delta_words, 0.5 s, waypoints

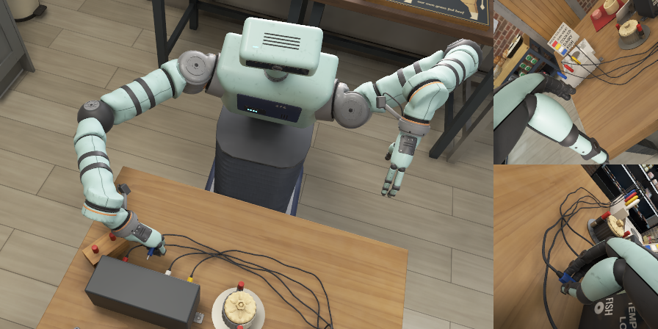R -137 1058 441, 0 100 1, 93 0 -37, 7, tips 12 29 104, 19 48 105, 5 49 105. L 402 835 549, 0 100 0, 21 0 98, 81, tips 13 10 103, 18 -89 104, 3 -90 105. Base. Camera 1110, 8 83 55, 100 -9 0

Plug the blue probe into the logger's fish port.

R left 1 down 8 near 11 ccw 3 close 7t507541473i496478488m498479487 L away 1 tipaway 0 B500500500
